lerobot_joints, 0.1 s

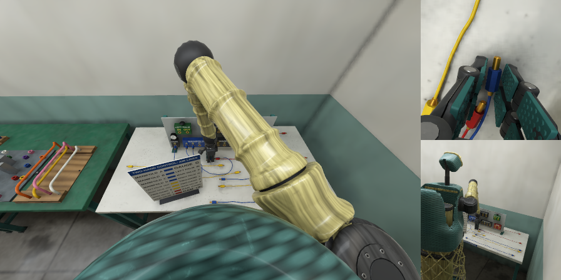R joints 110 -14 -8 102 61 -14 -134, 670 -179 19, 0 0 -100, 100 -9 0, 21. Torso joints 829. Base. Head -16 49. Camera 125 -21 875, 63 -18 -75, -28 -96 0
{"j1.pos": 109.5, "j2.pos": -14.2, "j3.pos": -7.9, "j4.pos": 102.4, "j5.pos": 60.9, "j6.pos": -13.8, "j7.pos": -134.1, "grip.pos": 19, "t1.pos": 829.2, "forward.pos": 0.0, "left.pos": 0.0, "turn_left.pos": 0.0, "pan.pos": -16.2, "tilt.pos": 48.9}

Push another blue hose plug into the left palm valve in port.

{"j1.pos": 109.3, "j2.pos": -13.1, "j3.pos": -7.9, "j4.pos": 102.2, "j5.pos": 60.5, "j6.pos": -13.5, "j7.pos": -134.6, "grip.pos": 19, "t1.pos": 828.9, "forward.pos": 0.0, "left.pos": 0.0, "turn_left.pos": 0.0, "pan.pos": -16.2, "tilt.pos": 48.9}
